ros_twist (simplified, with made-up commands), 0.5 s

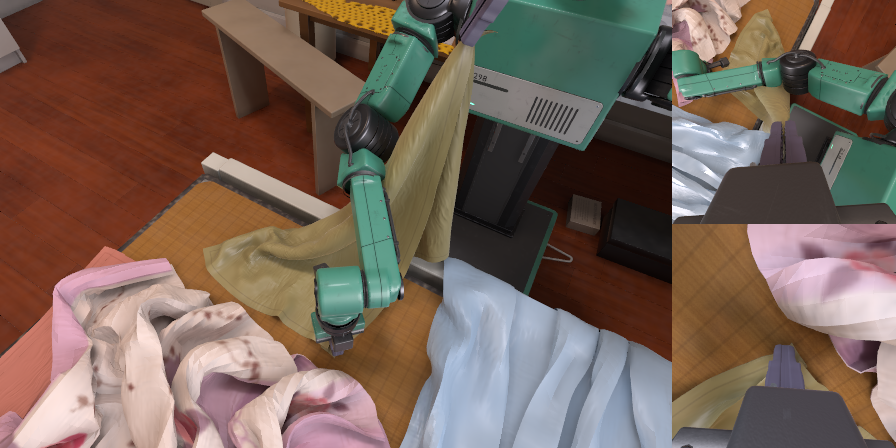R 559 -114 14, 0 0 -100, 71 -70 0, 0. L 280 -90 501, 9 -33 -94, -85 -51 10, 3. Camera 801 29 766, -52 -32 -79, -52 85 0

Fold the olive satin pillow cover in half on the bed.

right_twist: {linear: {x: -0.003, y: 0.054, z: 0.014}, angular: {x: 0.00, y: 0.00, z: 0.00}}
right_gripper: {position: 0.000}
left_twist: {linear: {x: 0.000, y: 0.000, z: 0.000}, angular: {x: 0.00, y: 0.00, z: 0.00}}
left_gripper: {position: 0.004}
